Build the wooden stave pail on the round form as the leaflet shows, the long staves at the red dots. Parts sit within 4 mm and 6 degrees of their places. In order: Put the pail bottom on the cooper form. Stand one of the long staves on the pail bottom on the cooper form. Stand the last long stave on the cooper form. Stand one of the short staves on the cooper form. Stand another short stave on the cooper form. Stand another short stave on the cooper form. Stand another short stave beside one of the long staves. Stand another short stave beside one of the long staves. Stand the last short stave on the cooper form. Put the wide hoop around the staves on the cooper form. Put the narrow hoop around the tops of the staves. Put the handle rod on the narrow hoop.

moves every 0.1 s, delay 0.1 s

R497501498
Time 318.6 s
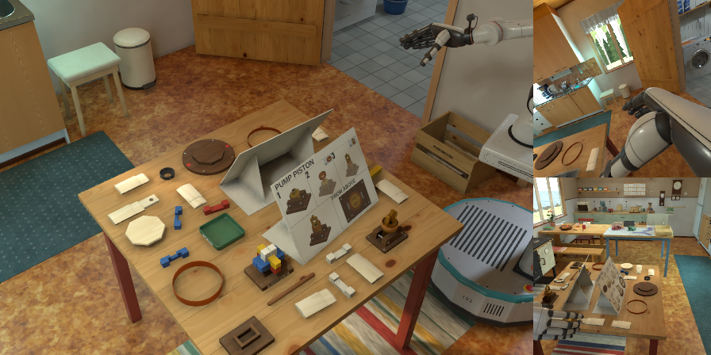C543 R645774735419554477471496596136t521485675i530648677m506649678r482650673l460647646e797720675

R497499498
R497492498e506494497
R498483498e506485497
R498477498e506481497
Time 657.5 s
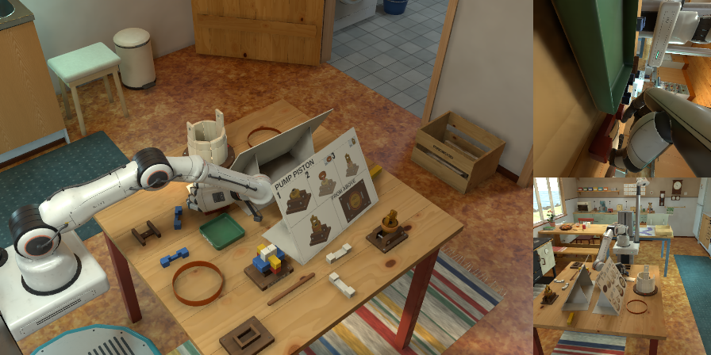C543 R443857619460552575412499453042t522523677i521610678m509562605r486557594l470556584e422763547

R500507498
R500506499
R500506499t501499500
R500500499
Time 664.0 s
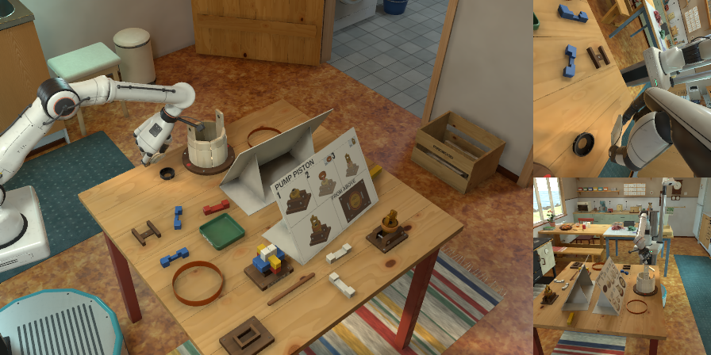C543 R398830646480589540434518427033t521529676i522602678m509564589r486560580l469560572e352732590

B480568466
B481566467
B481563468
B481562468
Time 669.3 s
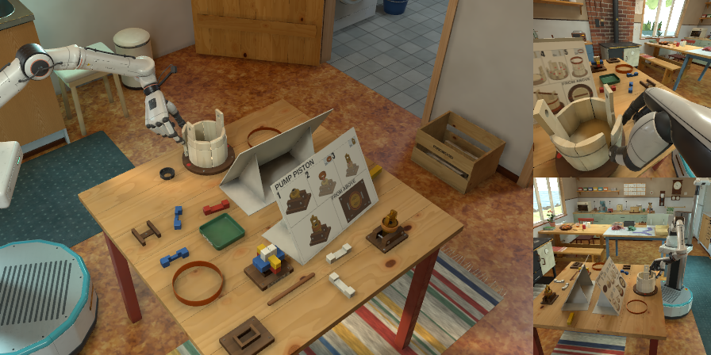C543 R421835682554584495491500400033t521529676i522602678m509564589r486560580l469560572e308743663

R501504498500501499500
R500504499
R500504499
R499505499
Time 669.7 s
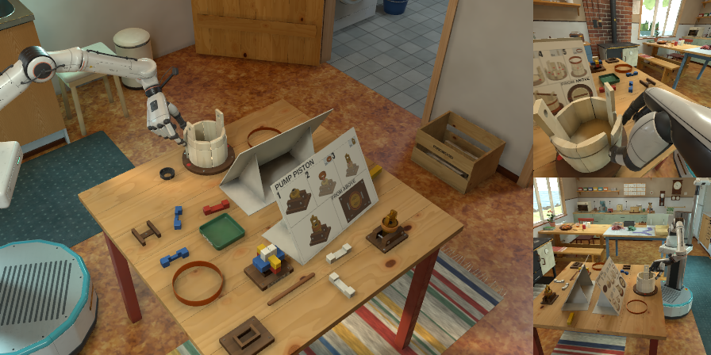C543 R422837682556583494489500401033t521529676i522602678m509564589r486560580l469560572e309746663

R499498499
hold
hold
hold
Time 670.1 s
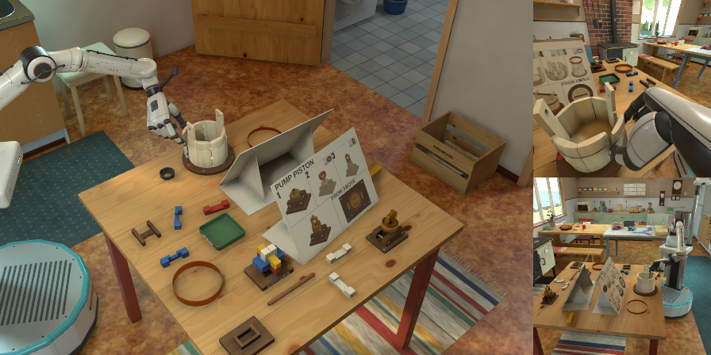C543 R422837682555583494489500401031t522530676i522601678m509564589r486560580l469560572e309746663

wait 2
R499499499t501517497i501483497
Rt500502500i500498500
Rt500499500i500501500
Rt500499500i501501500
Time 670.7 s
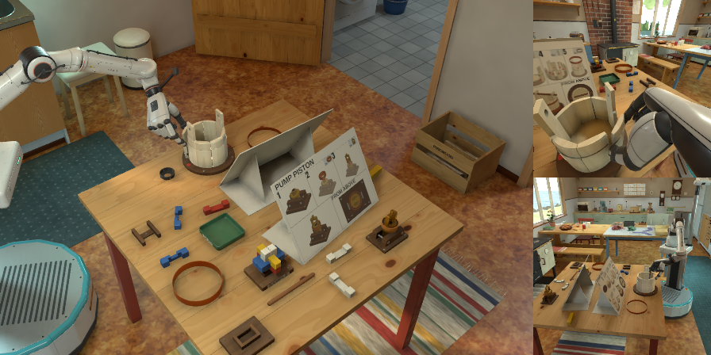C543 R422837682555583494489500401032t522530676i522602678m509564589r486560580l469560572e309746663

Rt500499500i500501500
Rt500498500i500502500
Rt500494500i500506500m500498505r500498503l500499502
Ri500506500m500499508r500498509l501497507
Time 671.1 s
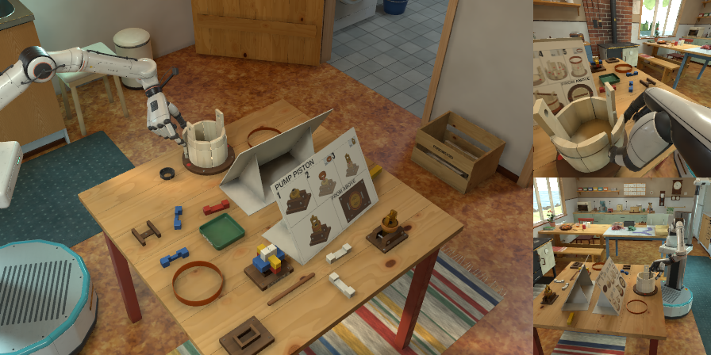C543 R422837682555583494489500401036t521527677i522604678m509564589r486560580l469560572e309746663

Rt500497500i499504500m500499508r500498508l500498505
Rm500500509l501498507
Rm500500508r500500503l501499506
Rm500499507r500500503l501498504
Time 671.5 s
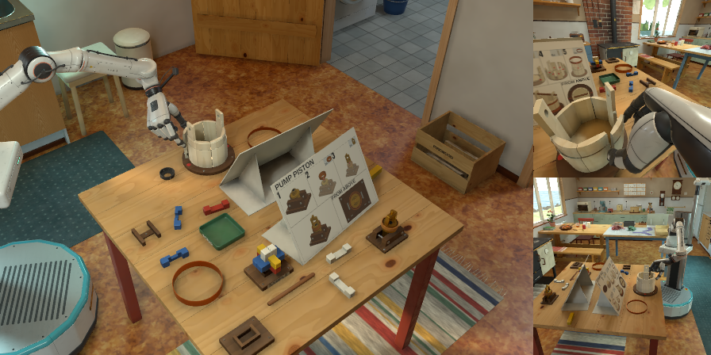C543 R422837682556583494489500401042t521523677i522610678m509563597r486557588l469557578e309746663

Rr500500503l501500502
Rr500500503l501500502
R497499499500500503500r500500503
R494498498501500510500
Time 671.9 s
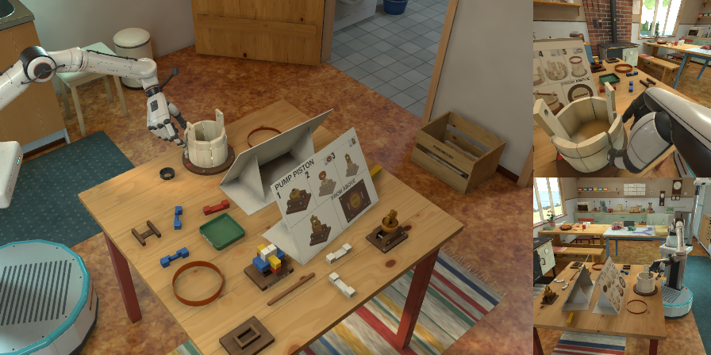C543 R422837682555583494489500401042t521523677i521610678m509561605r486557592l470556584e309746663

R492498498502500514500
R493500498502501512500
R494506495501500508500
R496514487501500505500
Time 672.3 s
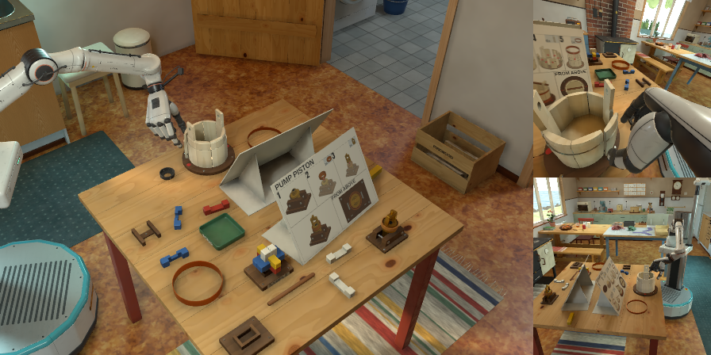C543 R418837682541591495488500401042t521523676i521610678m509561605r486557594l470556585e311748662

R497519481501500503500
R498521481
R499520484
R499519487
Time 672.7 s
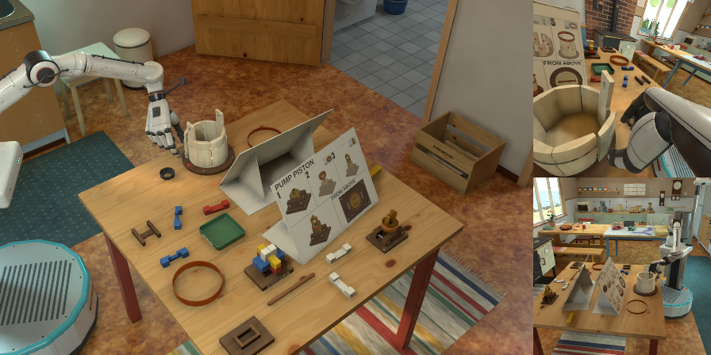C543 R417846675536593496489500401042t521523677i521610678m509561605r486557594l470556585e313748660

R499514490
hold
R499499498
hold
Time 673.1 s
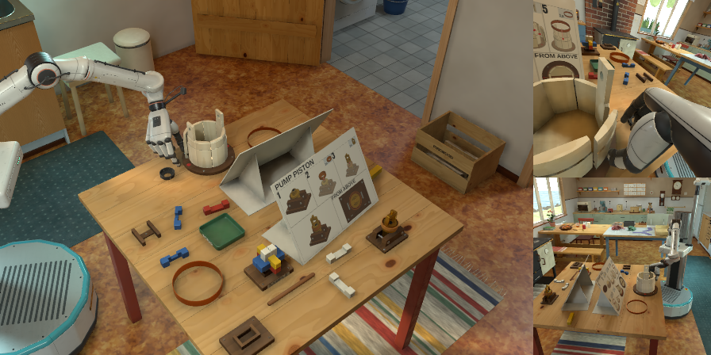C543 R417852672536593496489500401042t521523677i521610678m509561605r486557594l470556585e314749659

R499499499500500501500
hold
hold
R500499499
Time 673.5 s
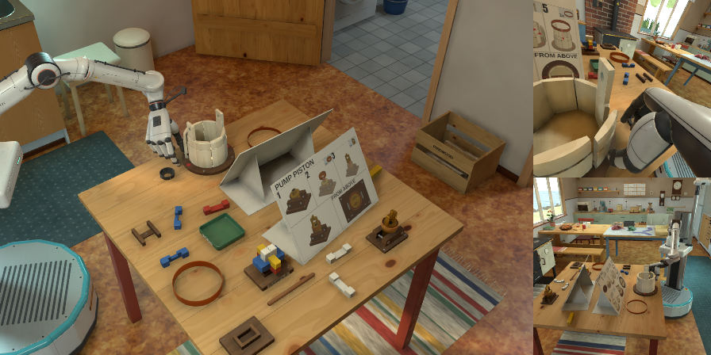C543 R417852672535593496489500401042t521523677i521610678m509561605r486557594l470556585e314749659

R502499499
R504499498
R504499498
R504499498
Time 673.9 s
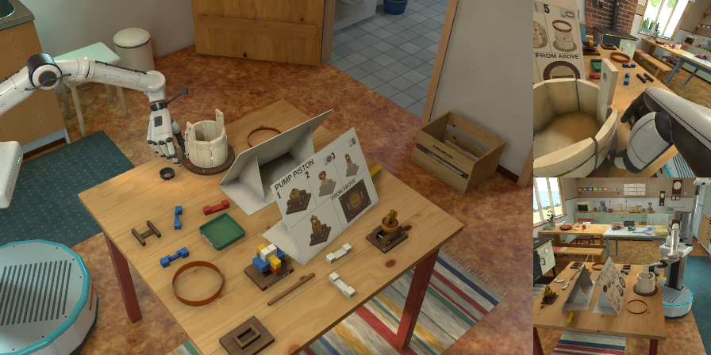C543 R419852671535593496489500401042t521523676i521610678m509561605r486557594l470556585e314750659

R504499499
R503499499
R504498499
R503498498
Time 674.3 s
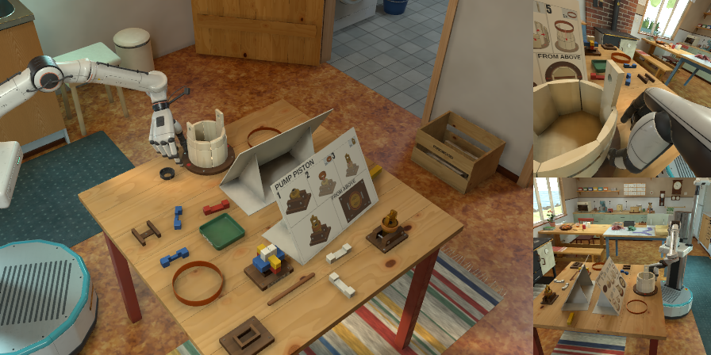C543 R420852671535593496489500401042t521523676i521610678m509561605r486557594l470556585e315752659

hold
R499499499500500499500
R497499499
R495499500t502500500
